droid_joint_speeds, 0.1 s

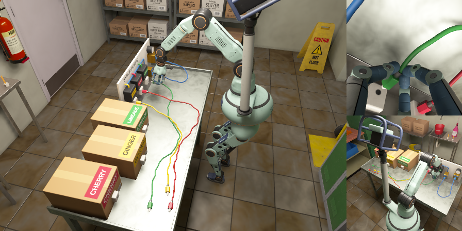R joints -4 35 98 8 33 -109, 530 60 59, 11 10 -99, -28 96 6, 4, tips 0 -17 145, 3 3 145, -8 5 142. Torso joints 275. Base. Camera -135 1392 1154, 28 -67 -69, -93 -38 0

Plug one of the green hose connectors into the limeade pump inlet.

[0.01, 0.10, -0.21, -0.02, 0.11, 0.01, 0.94, 0.000, 0.000, 0.000, 0.000, 0.000, 0.000, 0.000, 0.000, 0.000, 0.000, 0.000, 0.000, 0.00]
